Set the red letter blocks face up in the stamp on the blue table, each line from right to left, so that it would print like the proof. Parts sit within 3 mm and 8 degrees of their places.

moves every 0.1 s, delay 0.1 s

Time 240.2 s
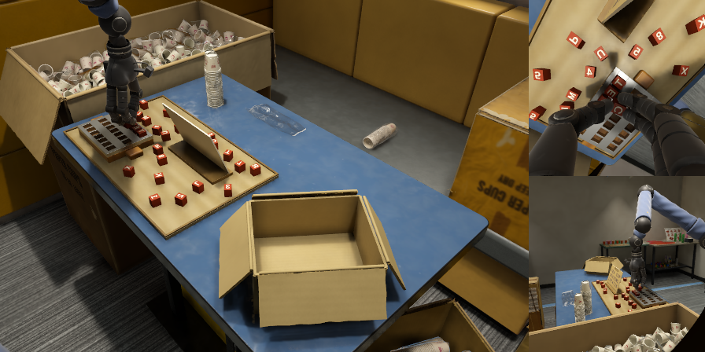C538 R408660519495600495476494403010t500483676i515510676m485520679e419518426

R485503530501509500500
R490503519501505500500
R494501511
R497500504
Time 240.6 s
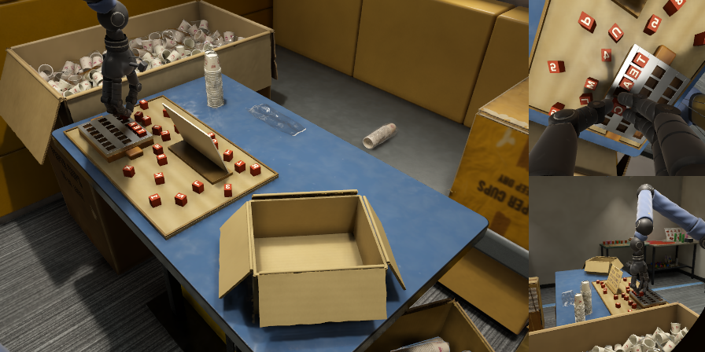C538 R401662533494600495460493408010t500483676i515510676m485520679e416520440

R498499501t500507497m500487495
hold
hold
hold
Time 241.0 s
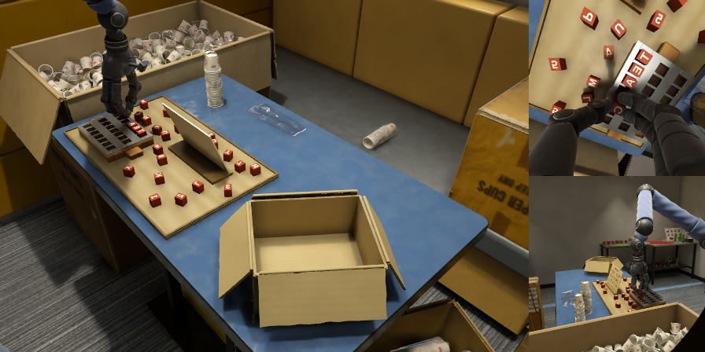C538 R401662534494600496461493408010t500483676i515510676m485520679e416520441

R498500500499499500500
R497501501
R497503501499500499500
R499503500
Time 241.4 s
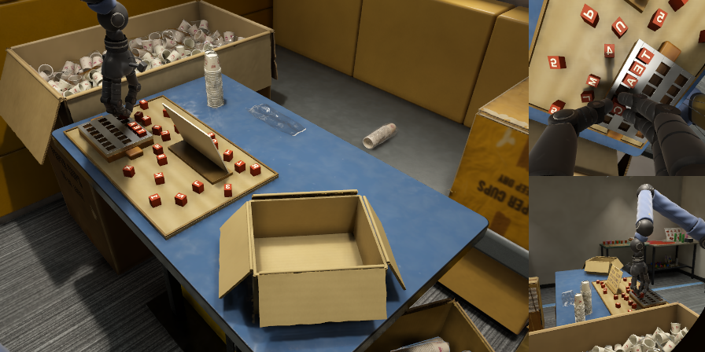C538 R400663535494600494461492408010t500482676i515510676m485520678e415520443

R499503499
R499503499
R499504499
R499503500
